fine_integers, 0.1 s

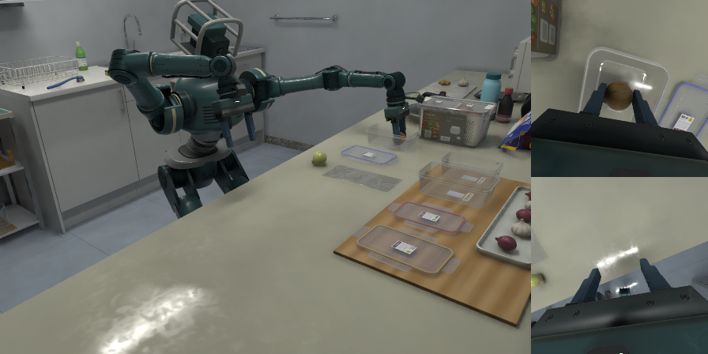R 525 -203 174, 30 1 -95, 3 -100 0, 70. L 586 478 36, 21 4 -98, 23 -97 1, 45. Base. Camera 1479 -855 569, -72 56 -41, 62 78 -4
52508,-20280,17415,-31028,-551,-4795,7000,58578,47824,3622,-30904,-3652,-3318,4538,0,0,0

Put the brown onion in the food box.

52516,-20274,17406,-31027,-551,-4797,7000,58553,47764,3592,-30902,-3642,-3333,4223,1,4,1
